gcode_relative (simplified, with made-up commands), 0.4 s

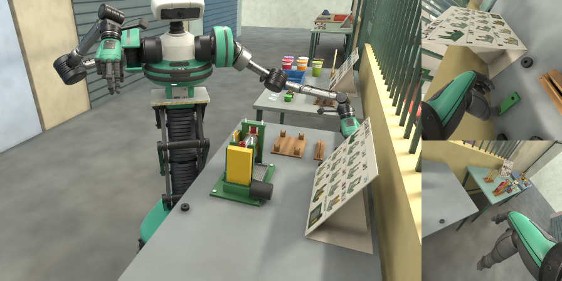R 506 -220 422, 0 0 -100, 100 -8 0, 96, tips 15 -12 123, 24 105 124, 6 106 125, -10 40 66, -21 39 59. L 430 687 66, 15 23 -96, -94 33 -6, 42, tips 15 -18 124, 21 -75 125, 4 -75 125, -13 -76 122, -28 -78 109. Base. Camera 1516 -82 706, -89 14 -44, 16 99 -1

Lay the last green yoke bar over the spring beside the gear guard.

T2 G91 G1 X-6.3 Y7.7 Z-5.6 A-0.7 B0.3 C0.5 S41.9
